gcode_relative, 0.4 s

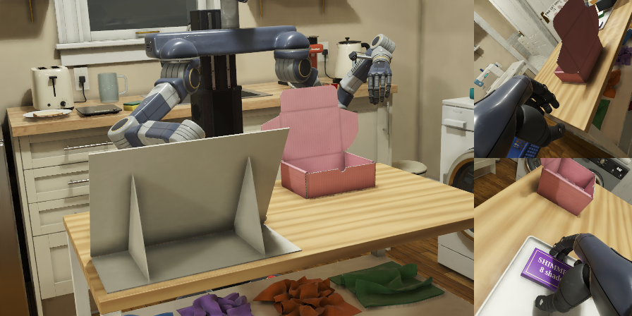R 471 -256 23, -21 2 -98, 7 100 0, 70, tips 15 4 124, 24 90 125, 6 90 125, -10 40 66, -21 39 59. L 258 419 204, 19 -18 -97, -68 68 -26, 26, tips 15 -27 124, 21 -68 125, 4 -67 125, -12 -67 121, -28 -70 109. Base. Camera 1806 -878 494, -87 43 -23, 45 89 -5

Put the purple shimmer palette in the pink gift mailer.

T1 G91 G1 X0.0 Y0.0 Z0.0 A0.0 B0.0 C0.0 S36.9
T1 M100 (thumb) 0.0 13.0 0.1
T1 M100 (index) -0.4 -11.2 0.1
T1 M100 (middle) 0.0 -11.0 0.1
T2 G91 G1 X0.0 Y0.0 Z0.0 A0.0 B0.0 C0.0 S25.3
